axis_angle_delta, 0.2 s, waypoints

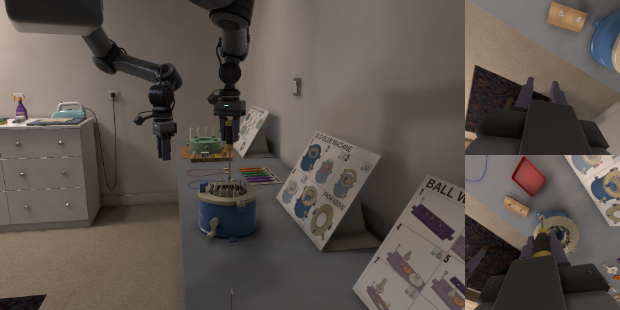R 486 53 267, 0 0 -100, 60 -80 0, 30. L 311 214 191, 0 -1 -100, 0 -100 1, 36. Base. Camera -47 -936 473, 47 85 -23, 88 -48 1

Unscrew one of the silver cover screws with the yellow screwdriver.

right position: -0.1 0.0 -0.3; rotation: 0.44 0.89 0.05 0.5; gripper: 0.0
left position: 0.0 0.0 0.0
base: 0.0 0.0 0.0
